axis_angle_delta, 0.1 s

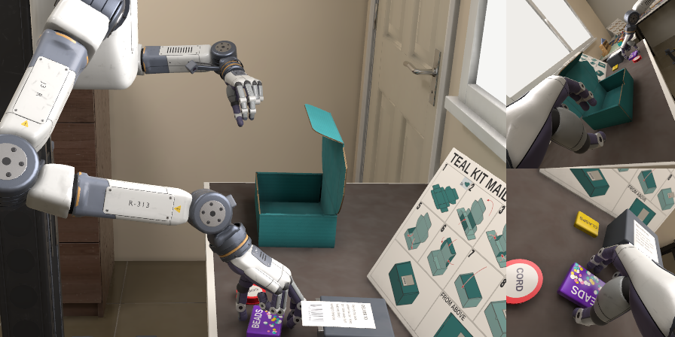R 378 -441 19, -1 0 -100, 98 -19 0, 68, tips 15 6 125, 23 89 125, 7 89 125, -10 41 66, -21 40 59. L 380 246 168, 16 -51 -85, -25 81 -53, 43, tips 15 -18 125, 23 -76 125, 6 -76 126, -10 -40 66, -21 -39 59. Base. Camera 240 -1583 720, 9 93 -35, 100 -8 3

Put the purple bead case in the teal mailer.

right position: 0.0 0.0 -0.3; rotation: -0.06 -1.00 0.00 0.1; gripper: 6.7; thumb: 0.0 -0.1 0.0; index: 0.0 -0.1 0.0; middle: 0.0 -0.1 0.0; ring: 0.0 0.0 0.0; little: 0.0 0.0 0.0
left thumb: 0.0 0.0 0.0; ring: 0.0 0.0 -0.1; little: 0.0 0.0 0.0
base: 0.0 0.0 0.0
